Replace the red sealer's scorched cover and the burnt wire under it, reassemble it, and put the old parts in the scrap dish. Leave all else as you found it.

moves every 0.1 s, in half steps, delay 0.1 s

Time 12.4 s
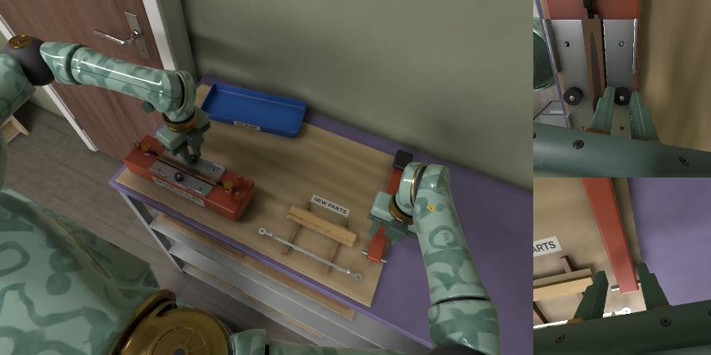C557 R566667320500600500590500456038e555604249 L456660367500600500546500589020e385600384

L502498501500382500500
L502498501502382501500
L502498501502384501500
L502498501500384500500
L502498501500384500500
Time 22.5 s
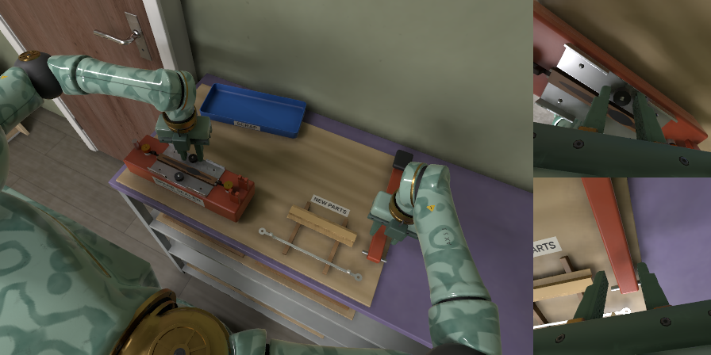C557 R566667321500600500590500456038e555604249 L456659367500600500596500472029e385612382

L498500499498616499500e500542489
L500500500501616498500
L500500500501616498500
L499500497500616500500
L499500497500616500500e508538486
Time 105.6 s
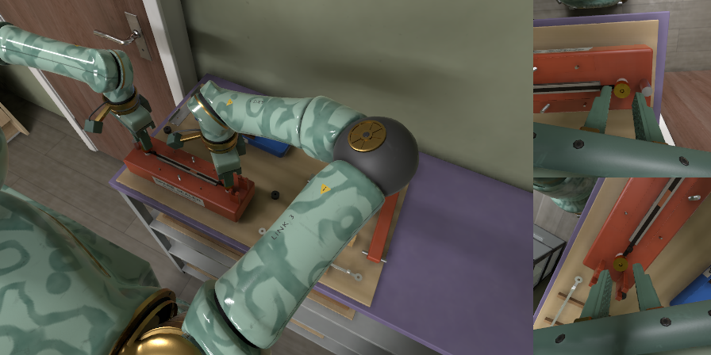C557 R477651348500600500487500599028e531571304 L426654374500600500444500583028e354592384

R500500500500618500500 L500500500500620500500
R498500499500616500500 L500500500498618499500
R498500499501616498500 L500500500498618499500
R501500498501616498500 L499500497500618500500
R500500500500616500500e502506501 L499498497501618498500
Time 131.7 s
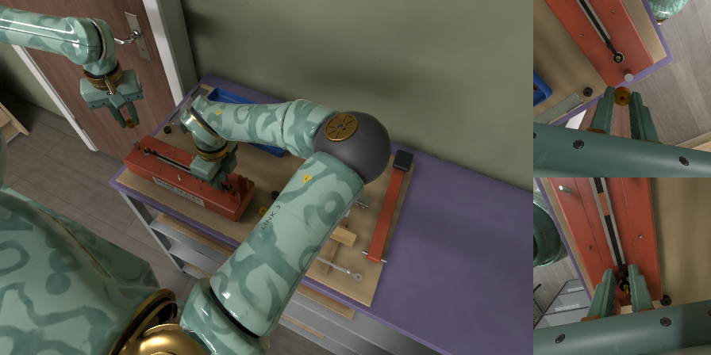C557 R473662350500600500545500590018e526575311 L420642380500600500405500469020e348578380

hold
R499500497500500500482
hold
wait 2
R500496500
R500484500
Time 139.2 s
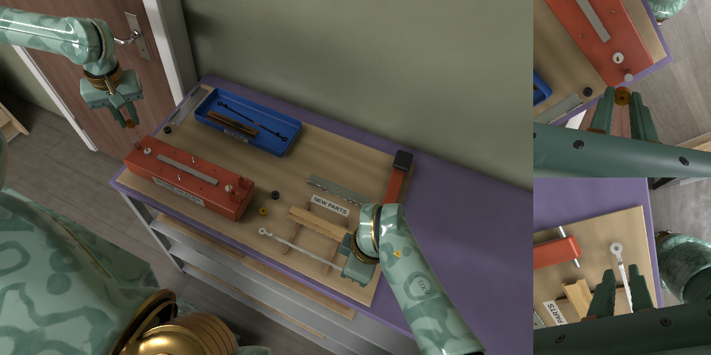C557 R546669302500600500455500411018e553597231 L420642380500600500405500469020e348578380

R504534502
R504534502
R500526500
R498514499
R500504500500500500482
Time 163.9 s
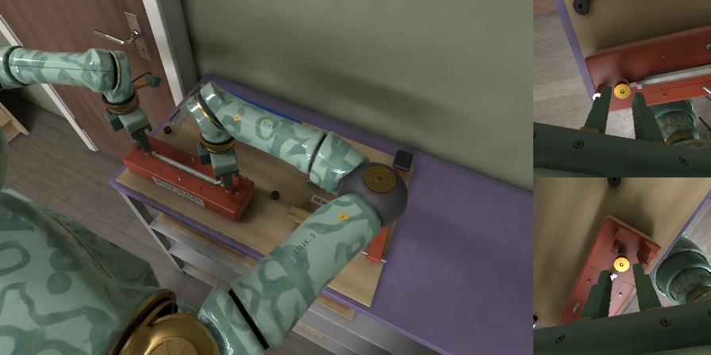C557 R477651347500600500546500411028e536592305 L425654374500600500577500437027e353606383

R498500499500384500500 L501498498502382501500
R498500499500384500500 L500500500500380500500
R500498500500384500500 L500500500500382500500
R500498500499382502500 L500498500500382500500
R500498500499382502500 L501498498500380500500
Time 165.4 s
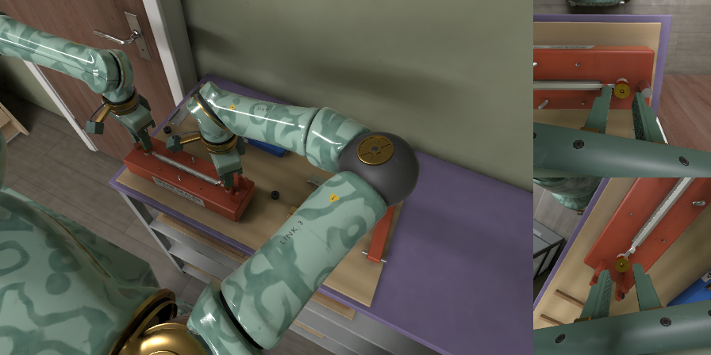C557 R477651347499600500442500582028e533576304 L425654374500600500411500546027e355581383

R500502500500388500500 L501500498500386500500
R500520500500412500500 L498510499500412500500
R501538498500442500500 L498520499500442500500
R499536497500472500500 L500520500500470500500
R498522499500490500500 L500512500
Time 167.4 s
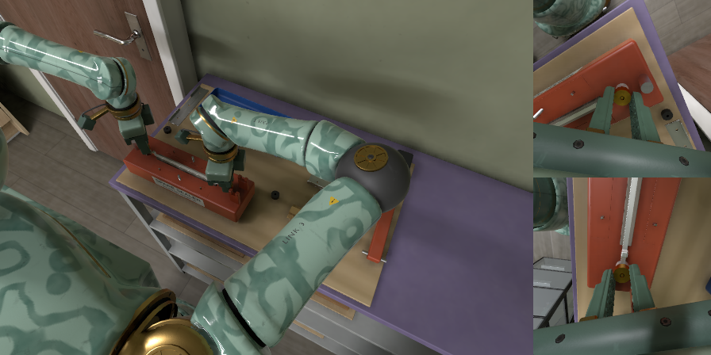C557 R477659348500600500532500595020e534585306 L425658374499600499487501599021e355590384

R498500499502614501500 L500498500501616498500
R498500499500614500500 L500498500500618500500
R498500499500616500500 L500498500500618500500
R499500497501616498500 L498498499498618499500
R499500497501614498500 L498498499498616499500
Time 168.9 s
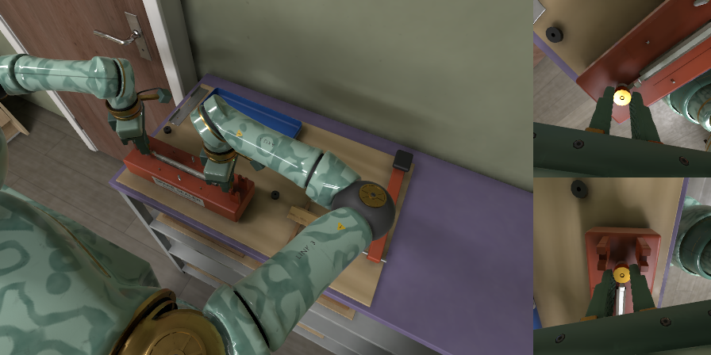C557 R477659348500600500460500408020e536607305 L426658374500600500498500400021e354613382

R499500497500568500500 L498500499500568500500
L498500499500524500500
hold
hold
R499500497500500500510 L498500499500500500510
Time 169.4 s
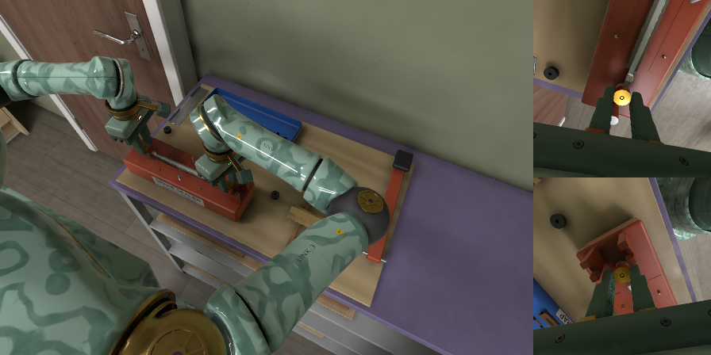C557 R477659348500600500435500424020e536609304 L426658374500600500468500405021e354616382

R499500497500500500508 L498500499500500500507
hold
hold
R500494500500496500500 L501496498500496500500
R498470499500480500500 L501482498500480500500
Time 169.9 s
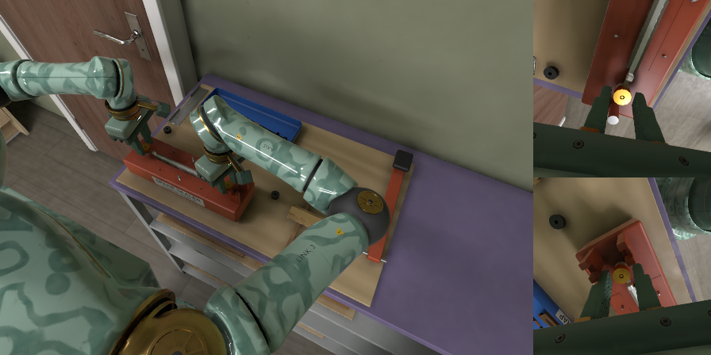C557 R477659348500600500435500424028e536609304 L425658374500600500469500405028e354615382

R498450499500458500500 L499470497500458500500
R500460500500424500500 L498478499502424501500
R500486500499398502500 L500492500500396500500
R500498500499388502500 L500498500500384500500
R500498500500384500500 L500498500500380500500
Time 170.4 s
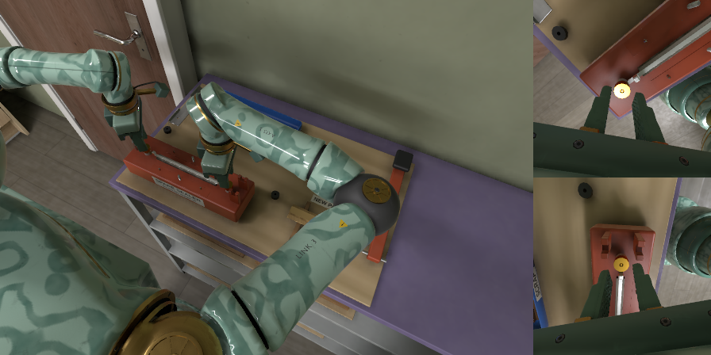C557 R477652348500600500504500400028e537599305 L425654374500600500542500409028e354606383

R501498498500382500500 L500498500502380501500
R499498497500382500500 L498498499502382501500
R500500500499384502500 L501500498500382500500
R500500500499384502500 L501500498500382500500
R500498500500382500500 L501498498500380500500
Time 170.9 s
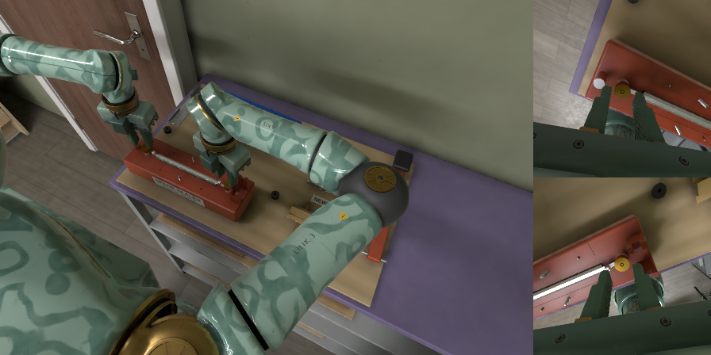C557 R477652348500600500591500458028e536591305 L425654374500600500600500498028e354597384

R499498497500384500500 L499498497500380500500
R498498499500384500500 L498498499500380500500
R500498500500384500500 L500498500500382500500
R500498500500384500500 L500498500499382502500
R498498499499384502500 L501500498499382502500
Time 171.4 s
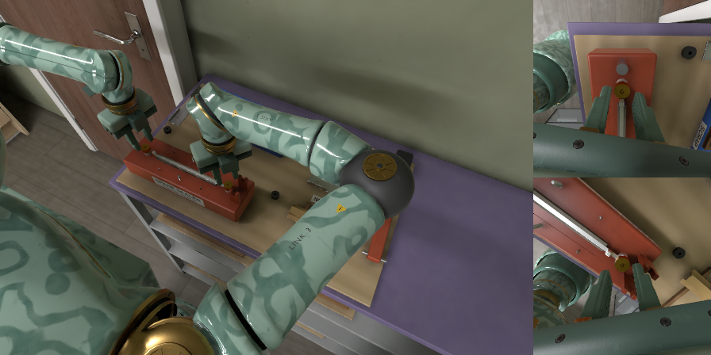C557 R477652348500600500579500561028e535585305 L425654374500600500545500589028e354589384

R499498497499384502500 L501498498500380500500
R501500498500384500500 L498498499502380501500
R500498500500384500500 L498498499500382500500
R498498499500384500500 L501498498500382500500
R500498500500384500500 L500498500500382500500
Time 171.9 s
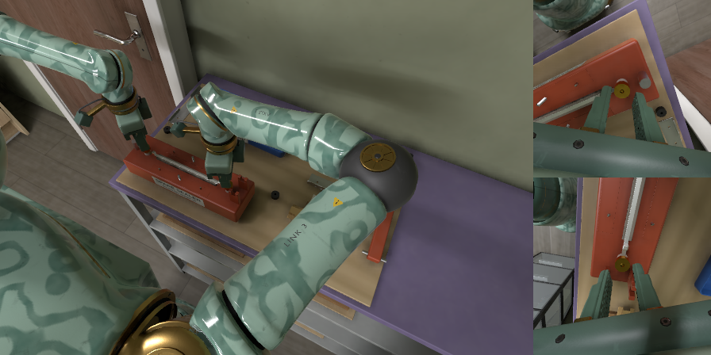C557 R477651348500600500482500598028e534579305 L425654374500600500439500580028e356581382

R501500498500382500500 L500500500500382500500
R500498500499384502500 L501500498500382500500
R498502499498388499500 L501500498500386500500
R500520500500412500500 L500510500500410500500
R501538498500442500500 L498520499500442500500
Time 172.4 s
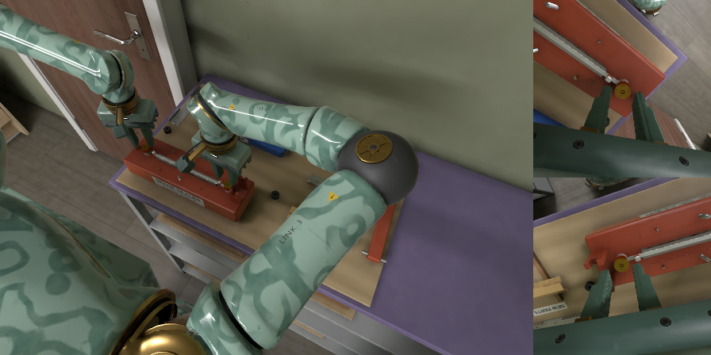C557 R477653348500600500407500537028e533577305 L425655374500600500401500489028e358573381

R501536498500470500500 L498520499500472500500
R499524497 L500512500500492500500
R498510499 L501504498
R500502500500502500472 L499500497500500500472
hold
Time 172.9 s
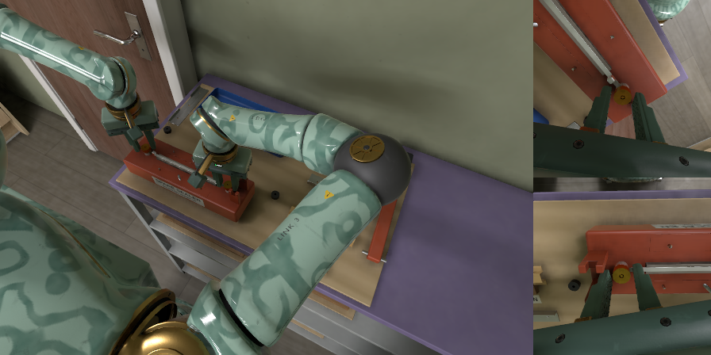C557 R477659348500600500403500525022e532580306 L425658374500600500403500477020e359574381

hold
R498498499
R498498499500508500500 L500500500500508500500
R498498499500548500500 L500500500500548500500
R498498499500590500500 L500500500500592500500
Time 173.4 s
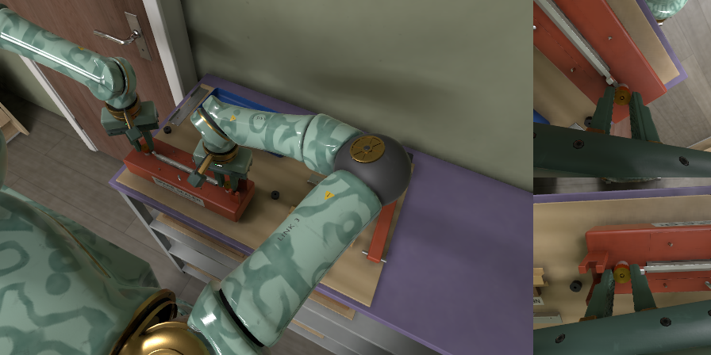C557 R477659348500600500408500539021e533580306 L425658374500600500400500492020e359575382

R498498499500610500500 L500500500501612498500
R498498499500614500500 L500500500501618498500
R498498499501616498500 L500500500500618500500
R498498499501614498500 L500500500500616500500
R498498499502614501500 L500500500498618499500
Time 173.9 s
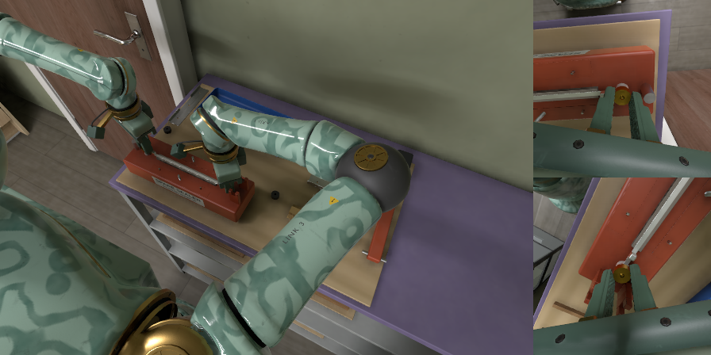C557 R477659348500600500489500599021e534585306 L425658374500600500446500584019e356583383

R498498499502614501500 L500500500498616499500
R498498499502614501500 L500500500501616498500
R498498499500614500500 L500500500501616498500
R498498499500614500500 L498500499500616500500
R498498499501614498500 L498500499500616500500
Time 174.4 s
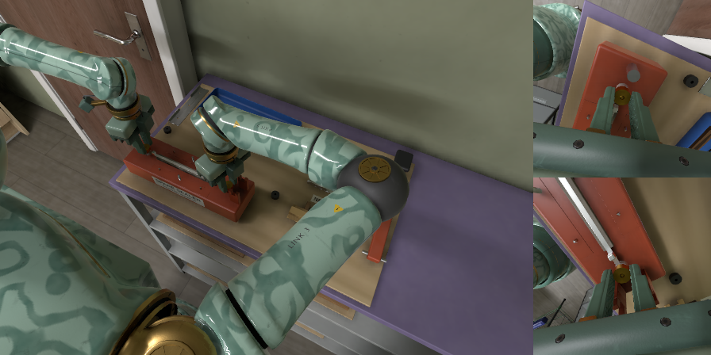C557 R477659348500600500582500557021e536591306 L425658374500600500550500587019e355591384

R498498499501616498500 L498500499500618500500
R499498497501614498500 L498500499498618499500
R499498497503614499500 L498500499498616499500
R499500497500614500500 L498500499500616500500
R499500497500614500500 L498500499501616498500
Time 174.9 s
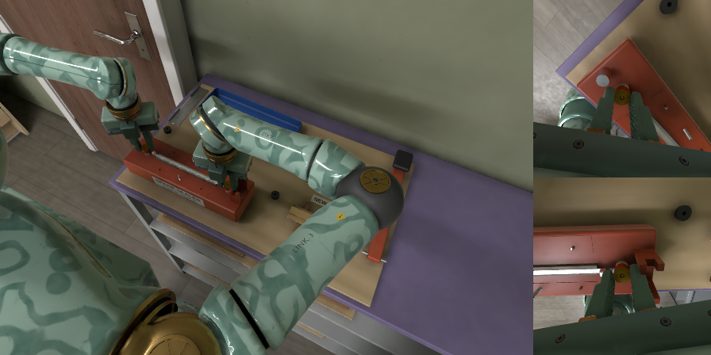C557 R477659348500600500589500455021e536598305 L425658374499600500600501495019e354599384

R499500497500616500500 L498500499501618498500
R499500497500616500500 L498500499500618500500
R499500497500614500500e499538497 L498500499500616500500
R499500497501614498500 L498500499500616500500
R499500497500614500500 L498500499500618500500
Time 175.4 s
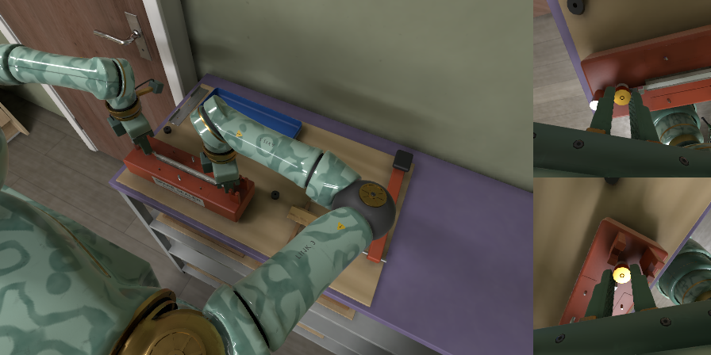C557 R477659348500600500502500400021e536607305 L426658374500600500541500409019e353606383

R499500497500614500500 L498500499500618500500
R499500497500606500500 L498500499500608500500
R499500497500566500500 L498500499500568500500
R499500497500524500500 L498500499500526500500
hold
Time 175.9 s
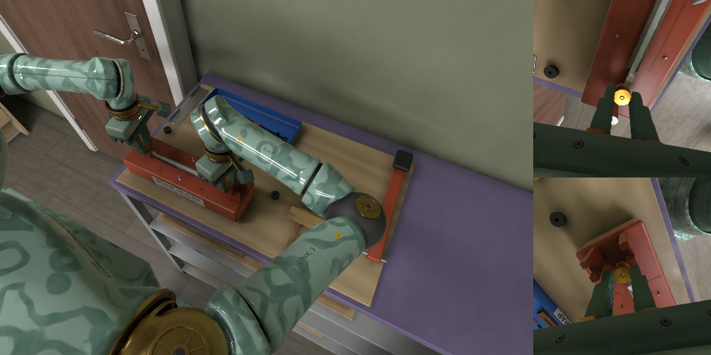C557 R477659348500600500435500424021e535613304 L426658374500600500468501405019e353611383

hold
R499500497498500499510 L498500499500498500510
R499500497498500499507 L498500499500498500508
R499498497500498500500
hold
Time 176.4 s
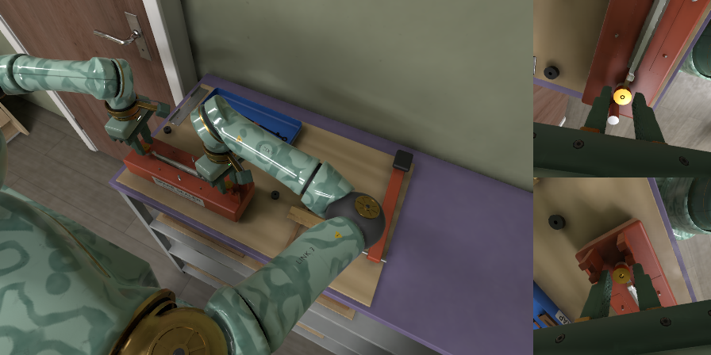C557 R477659347500600500435500424028e535613304 L425658374501600500468501405027e353611383

R500494500500496500500 L501496498500496500500
R500472500500480500500 L501482498500480500500
R498450499500458500500 L501470498500458500500
R498460499500426500500 L499478497500424500500
R498486499500398500500 L498492499499396502500
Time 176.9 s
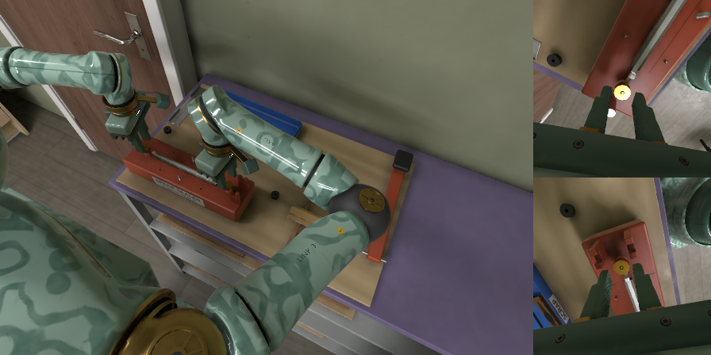C557 R477652347500600500462500407028e536606305 L425654374500600500500500400027e353606383

R500498500499386502500 L500498500499384502500
R500498500499384502500 L500498500500382500500
R501498498500384500500 L501498498502382501500
R501498498500384500500 L501498498502382501500
R500498500499384502500 L500500500500382500500
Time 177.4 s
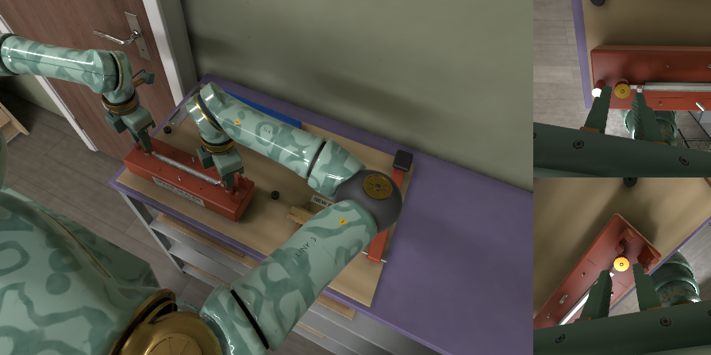C557 R477652347500600500564500423028e536597305 L425654374500600500589500455027e354597384

R500498500499384502500 L500500500500380500500
R500500500500384500500 L498498499502380501500
R500500500502382501500 L499498497502382501500
R500498500499384502500 L501498498500382500500
R500498500499384502500 L500498500500382500500
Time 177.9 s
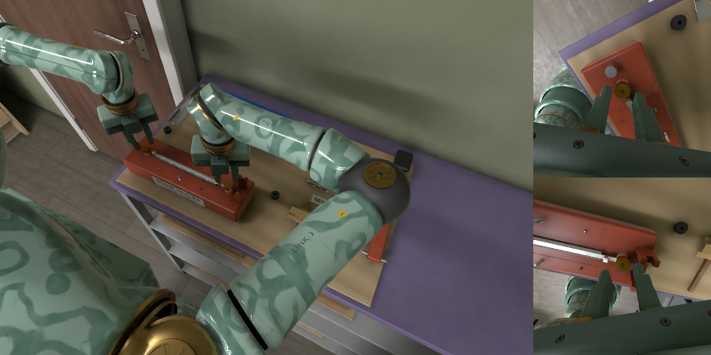C557 R477652348500600500598500522028e536589305 L426654374500600500579500561027e354589384

R498498499500384500500 L500498500500380500500
R498498499500384500500 L498498499500382500500
R500498500499384502500 L499498497500382500500
R501500498499384502500 L501500498500380500500
R501498498500384500500 L500500500500380500500
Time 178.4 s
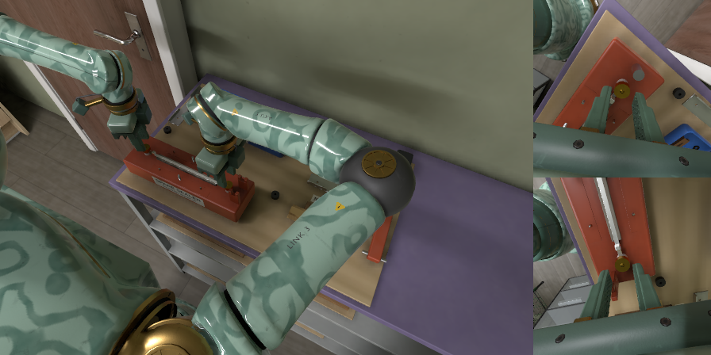C557 R477652348500600500526500597028e535583305 L425654374500600500480500598027e356581383

R498498499500382500500 L500498500500380500500
R498498499500384500500 L500498500500382500500
R500498500500384500500 L500498500500382500500
R501500498499382502500 L501498498500380500500
R500502500499388502500 L499500497500386500500
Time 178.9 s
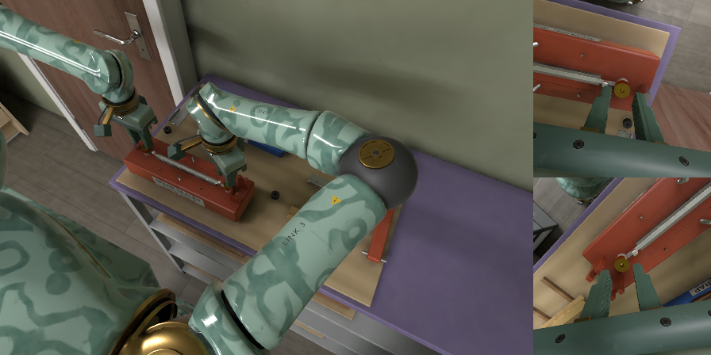C557 R477652348500600500425500567028e534578305 L425654374500600500403500524027e358572380

R500520500500412500500 L499510497500412500500
R498538499500442500500 L500520500500442500500
R499536497500472500500 L500520500500472500500
R501522498 L500514500
R501510498
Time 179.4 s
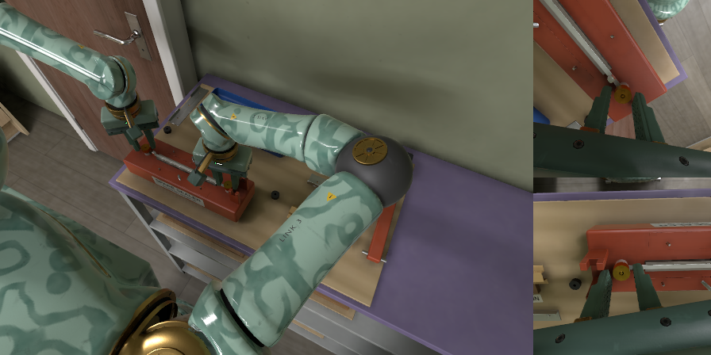C557 R477659347499600500403499525028e533581306 L425658374500600500403500477027e361571380

R498502499500500500472 L499500497500500500472
hold
hold
hold
R498498499500508500500 L500498500500508500500
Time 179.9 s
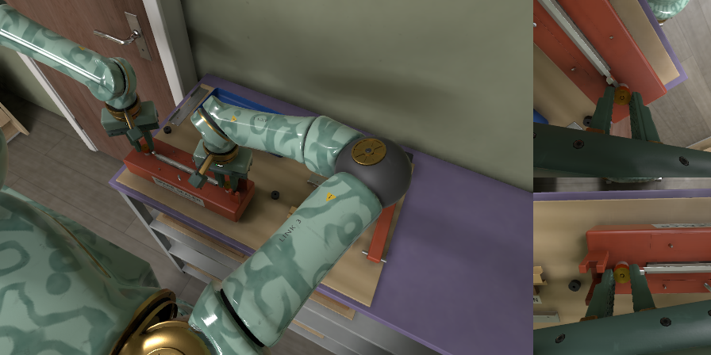C557 R477659347500600500403500525020e533581306 L425658374500600500403500477020e361571380

R498498499500546500500 L500498500500546500500
R498498499500586500500 L500498500500588500500
R498498499500606500500 L500498500498608499500
R498500499501610498500 L500500500499612497500
R498500499501608498500 L500500500501610498500
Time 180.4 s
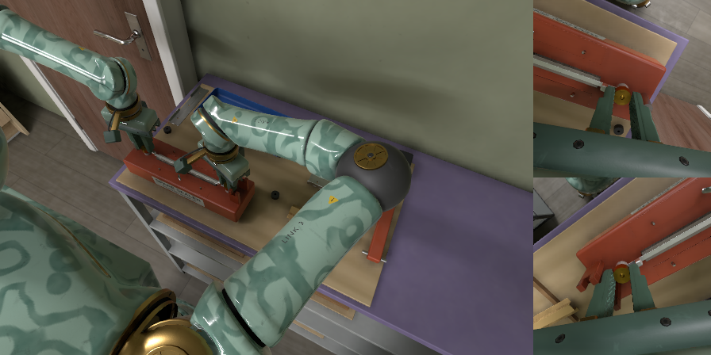C557 R477659348500600500445500584020e534584306 L425658374500600499413500550020e358577382

R498500499500610500500e507528499 L500500500500612500500
R498500499502610501500 L500500500500612500500
R498500499502610501500 L500500500501612498500
R499500497500608500500 L498500499501610498500
R499500497500610500500 L498500499500612500500
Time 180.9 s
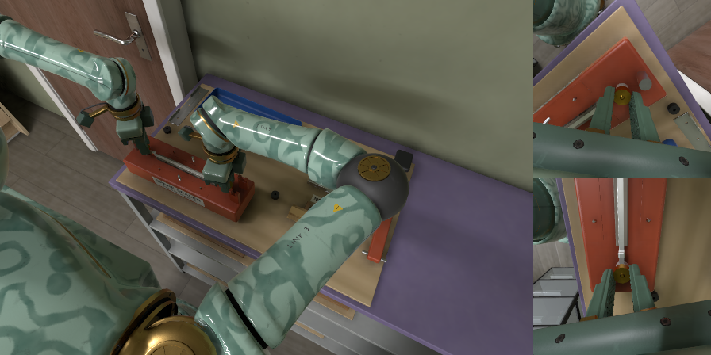C557 R477659348500600500543500590020e536590306 L425658374500600500500500600020e356585383

R499500497500610500500 L498500499500612500500
R499500497500610500500 L498500499500612500500
R499500497500610500500 L498500499500612500500
R499500497501608498500 L498500499500610500500
R499500497501608498500 L498500499500610500500
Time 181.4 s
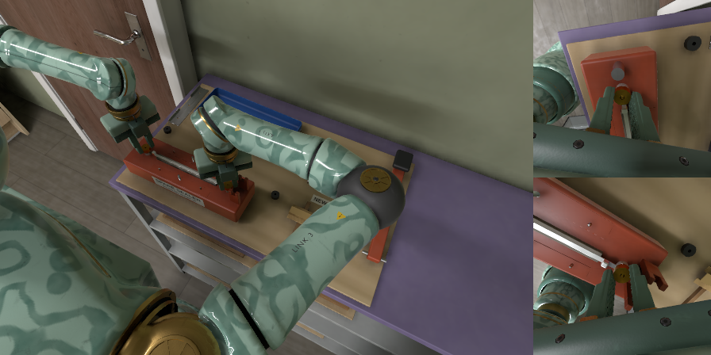C557 R477659348500600500600500510020e536597305 L425658374500600500587500550020e354592384

R499500497500608500500 L498500499500612500500
R499500497500610500500 L500500500500612500500
R499500497500610500500 L500500500500610500500
R499500497500610500500 L498500499500612500500
R499500497500610500500e496538498 L498500499500612500500
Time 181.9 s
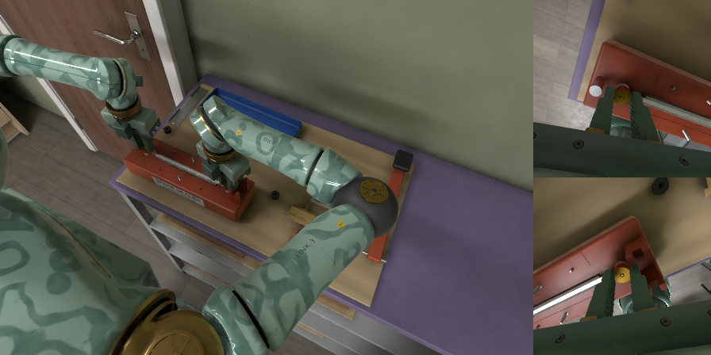C557 R477659348500600500560500420020e536604305 L425658374500600500587500450020e354599384

R499500497500608500500 L498500499500612500500
R499500497500610500500 L499500497500606500500
R499500497500610500500 L498500499500566500500
R499500497500602500500
R499500497498566499500 L498500499500504500500
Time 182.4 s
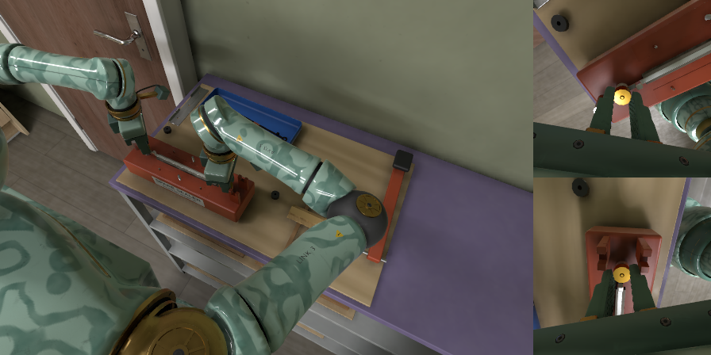C557 R478659348500600501465500406021e535613304 L425658374500600500534500406020e353604384

R499502497498524499500
hold
hold
R499500497500518500500 L500500500500520500500
R499500497500536500500 L500500500500536500500
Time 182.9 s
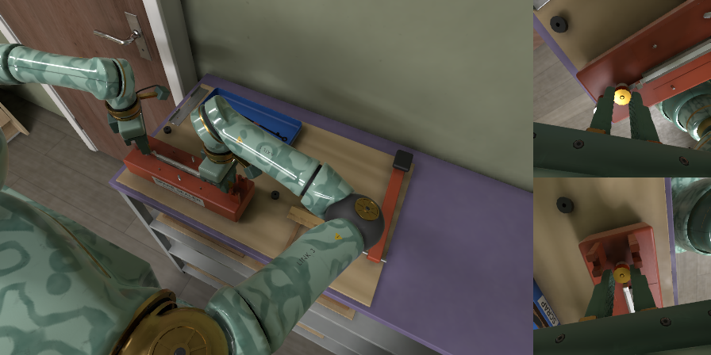C557 R478659348500600500450500413021e535614304 L425658374500600500528500404020e353605384

R499500497498526499500 L500500500500528500500
R496500498498508499500
L498500499
hold
R496500498500502500500
R496500498500516500500
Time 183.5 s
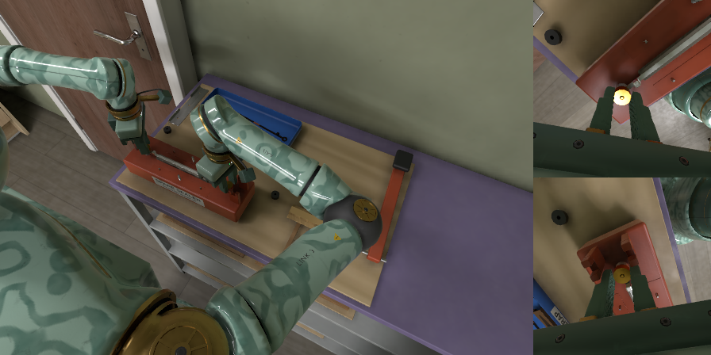C557 R478659348501600500440500420021e535615304 L426658374500600500517500401020e353605383

R496500498500530500500
R499500497499522502500
hold
R499500497500500500500
hold
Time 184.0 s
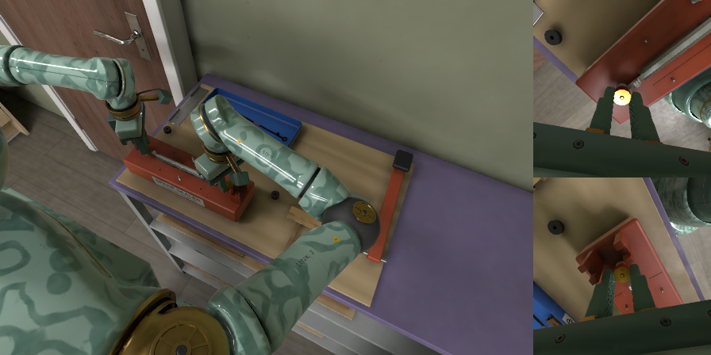C557 R478659348500600500428500430020e534617304 L426658374500600500517500401020e353605383

R499500497500498500510 L498500499500500500510
R499500497500498500505 L498500499500500500505
hold
hold
R500494500 L501494498
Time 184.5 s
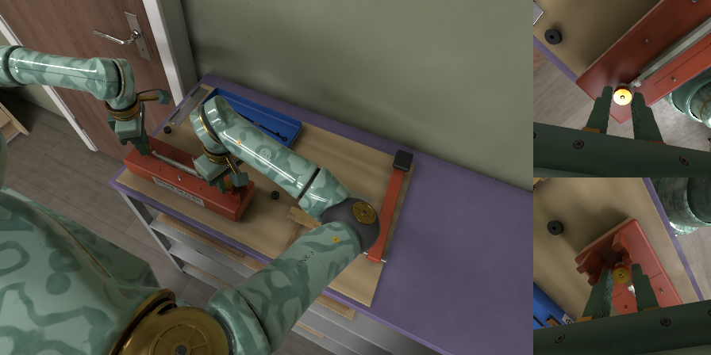C557 R477659347500600500428500430025e534617304 L425658374500600500517500401025e353606383

R498472499 L500476500500496500500
R501448498 L502458505500486500500
R509448495500498500500 L503462519500456500500
R521460491 L505476530502424501489
R543476485500494500500 L508488538502404501500
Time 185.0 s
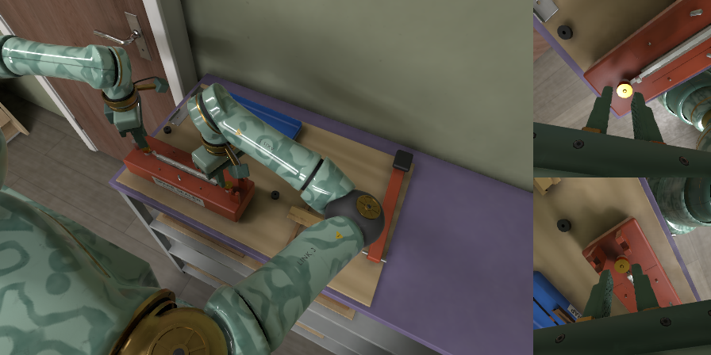C557 R479650347500600500429500429025e536610304 L426651377500600500539500408025e354599384

R565490479500490500505 L509496541500398500500
R586500470500486500500 L509502542500394500500
R601508463500484500500 L508504544502392501500
R610518458498484499500 L508506544502392501500
R614522458498484499500 L509508542500392500500
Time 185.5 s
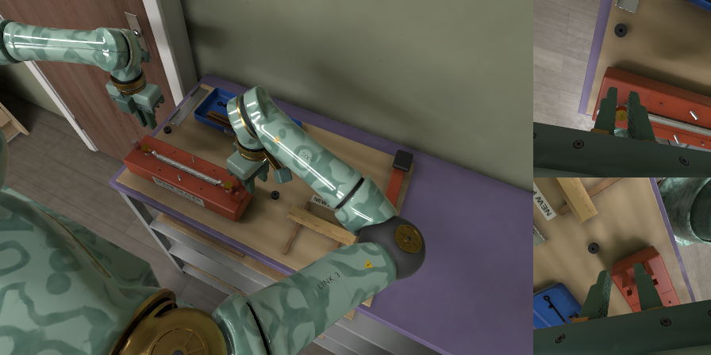C557 R500649340500600500438500422030e549608284 L428651389500600500598500481014e356593384

R615526460500482500500 L509510542500392500500
R612530459500482500500 L508510544502392501500e517480500
R606534461500484500500 L508512544502392501500e522478500
R594536465500486500500 L509510542502394501500
R573538474499488497500 L509512542502394501500
